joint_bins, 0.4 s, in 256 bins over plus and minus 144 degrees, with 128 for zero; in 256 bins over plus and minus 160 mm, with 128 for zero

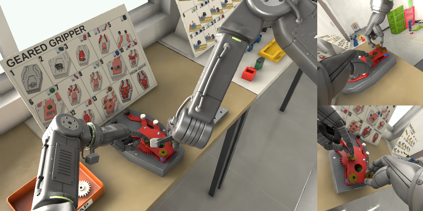R joints 122 10 -132 121 81 -76 151, 433 -85 74, 0 1 -100, 70 -72 -1, 10, tips 11 29 104, 20 51 104, 5 51 104, -8 36 47, -18 36 43. L joints 80 22 -92 63 137 -71 -65, 514 3 65, -32 -17 -93, 14 97 -22, 0, tips 27 -65 79, 24 -93 102, 4 -33 54, -8 -31 50, -19 -31 46. Torso joints 605. Base. Camera 199 316 701, 40 -56 -72, -80 -59 1

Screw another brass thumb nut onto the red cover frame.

129 126 127 127 130 130 129 38 127 121 131 128 131 129 128 130 130 128 127 132 128 127 130 128 128 128 128 128 128 128 0 128 128 128 128 128 128 128 128 128 128 128 128 128 128 128 128 128 128 128
